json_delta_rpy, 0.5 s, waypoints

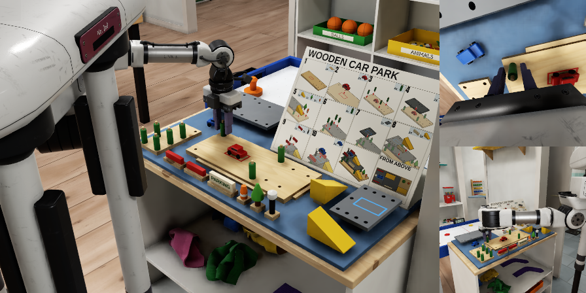R 755 -224 52, 0 0 -100, -61 -79 0, 32. Base. Camera -598 -461 757, 86 16 -49, 16 -99 -4

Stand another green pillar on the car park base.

{"arm": {"position": {"x": -0.1, "y": 2.0, "z": 23.2}, "grip": 0.31}}
